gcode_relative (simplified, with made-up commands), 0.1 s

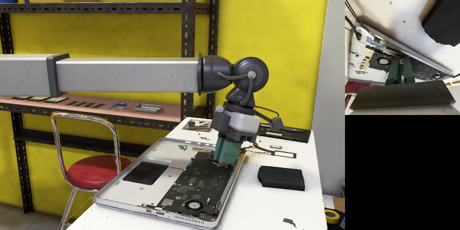R 429 936 28, 3 -27 -96, 99 10 0, 9. Camera 1028 590 324, -90 33 -28, 35 94 1

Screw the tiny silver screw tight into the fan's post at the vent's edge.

G91 G1 X2.0 Y1.2 Z0.0 A0.1 B0.0 C12.7 S9.5
